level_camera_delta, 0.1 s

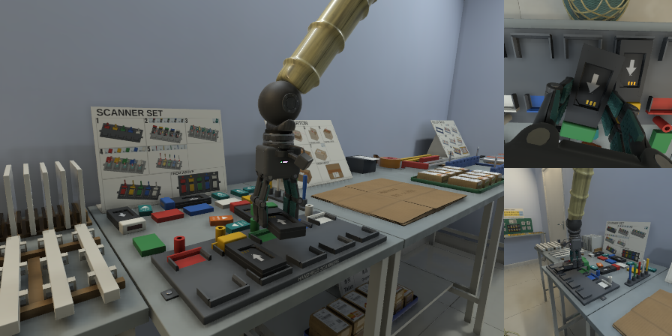R 55 214 598, 0 100 -1, -93 0 -37, 57. Base. Camera 297, 0 19 98, 100 -2 0

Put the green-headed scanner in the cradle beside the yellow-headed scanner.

R512502496500483500490
